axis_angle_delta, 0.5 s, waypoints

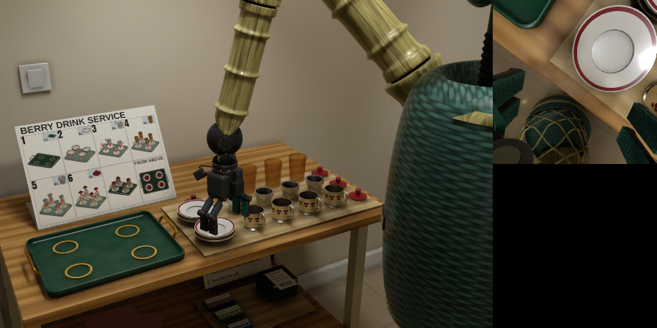R 573 -259 92, 0 1 -100, -47 -88 -1, 112. Base. Camera 269 997 809, 18 -90 -39, -98 -19 0

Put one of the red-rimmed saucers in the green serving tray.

position: -0.6 -3.4 -1.9; rotation: -0.12 -0.06 -0.99 2.6
base: 0.0 0.0 0.0
